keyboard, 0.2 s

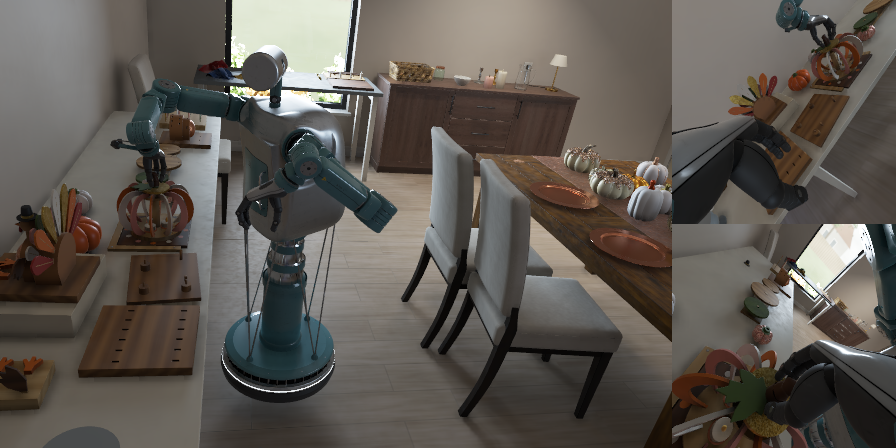R -525 712 1669, 0 100 0, 17 0 99, 32, tips 15 23 124, 24 70 126, 6 70 125. L -128 625 1243, 0 100 0, 100 0 -8, 52, tips 15 -13 124, 24 -80 126, 7 -80 126. Base. Camera 907, 5 43 90, 99 -11 0

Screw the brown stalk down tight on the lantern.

R> a1 r1 e1 x10 thumb 0 5 0 index 0 -7 0 middle 1 -5 0
